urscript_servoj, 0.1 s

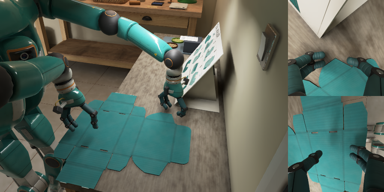R joints 93 41 -94 126 -119 79 111, 354 -58 853, 27 -2 -96, -96 0 -27, 70, tips 0 -44 146, 12 43 147, -12 43 147. L joints 88 24 -85 32 -86 70 -14, 646 155 814, 9 1 -100, 77 -64 6, 48, tips 0 33 130, 12 -32 130, -12 -32 131. Torso joints 476. Base. Camera 687 -575 1383, -18 80 -57, 97 24 2
servoj([1.6160, 0.7102, -1.6358, 2.2056, -2.0736, 1.3746, 1.9351]) # right
rq_move(113) # right
set_thumb([0.000, -0.044, 0.146]) # right
set_index([0.012, 0.043, 0.147]) # right
set_middle([-0.012, 0.043, 0.147]) # right
servoj([1.5356, 0.4196, -1.4881, 0.5574, -1.5020, 1.2217, -0.2404]) # left
rq_move(158) # left
set_thumb([0.000, 0.033, 0.130]) # left
set_index([0.012, -0.032, 0.130]) # left
set_middle([-0.012, -0.032, 0.131]) # left
set_torso([0.476])
set_base([0.000, 0.000, 0.0000])

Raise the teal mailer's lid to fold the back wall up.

servoj([1.5924, 0.6757, -1.6658, 2.1957, -2.1129, 1.3454, 1.9639]) # right
servoj([1.5312, 0.4194, -1.4890, 0.5588, -1.5043, 1.2144, -0.2391]) # left
rq_move(157) # left
set_thumb([0.000, 0.034, 0.130]) # left
set_index([0.012, -0.033, 0.131]) # left
set_middle([-0.012, -0.032, 0.130]) # left
set_base([0.000, 0.000, -0.0001])
